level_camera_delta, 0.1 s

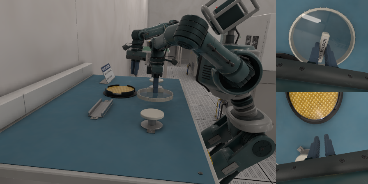R -15 230 1154, -9 99 -13, -82 0 58, 14. L 90 265 925, 0 100 0, -2 0 -100, 15. Base. Camera 326, 1 29 96, 100 -3 0

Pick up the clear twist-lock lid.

L498472503500486500485 B500500500
